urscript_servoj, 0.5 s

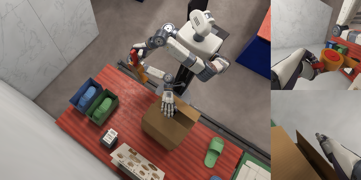R joints 69 16 -77 116 8 -67 66, 531 136 442, 51 34 -79, 64 46 61, 29, tips 56 104 74, 27 143 97, 5 153 102, -17 145 97, -40 123 85. L joints 129 -4 -76 61 104 -78 -40, 508 -171 748, 63 9 -77, 15 96 23, 16, tips 15 -30 124, 21 -61 125, 4 -60 125, -13 -59 123, -28 -58 109. Torso joints 851. Base. Camera 976 222 1718, -30 -26 -92, -65 76 -1
servoj([1.2058, 0.2870, -1.3438, 2.0218, 0.1465, -1.1614, 1.1457]) # right
rq_move(177) # right
set_thumb([0.056, 0.104, 0.074]) # right
set_index([0.027, 0.143, 0.097]) # right
set_middle([0.005, 0.153, 0.102]) # right
set_ring([-0.017, 0.145, 0.097]) # right
set_little([-0.040, 0.123, 0.085]) # right
servoj([2.2432, -0.0702, -1.3301, 1.0623, 1.8232, -1.3626, -0.7052]) # left
rq_move(213) # left
set_thumb([0.015, -0.030, 0.124]) # left
set_index([0.021, -0.061, 0.125]) # left
set_middle([0.004, -0.060, 0.125]) # left
set_ring([-0.013, -0.059, 0.123]) # left
set_little([-0.028, -0.058, 0.109]) # left
set_torso([0.851])
set_base([0.000, 0.000, 0.0000])

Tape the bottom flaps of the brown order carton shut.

servoj([1.2705, 0.0068, -1.3638, 1.7592, 0.3949, -1.2306, 1.0621]) # right
rq_move(176) # right
set_index([0.027, 0.144, 0.096]) # right
set_ring([-0.018, 0.144, 0.097]) # right
set_little([-0.040, 0.123, 0.084]) # right
servoj([2.1594, -0.0145, -1.5314, 1.4256, 1.6866, -1.2061, -0.4794]) # left
rq_move(252) # left
set_thumb([0.016, -0.063, 0.111]) # left
set_index([0.020, -0.041, 0.117]) # left
set_middle([0.005, -0.052, 0.121]) # left
set_ring([-0.012, -0.052, 0.121]) # left
set_little([-0.028, -0.057, 0.109]) # left
set_base([0.000, 0.000, 0.0002])
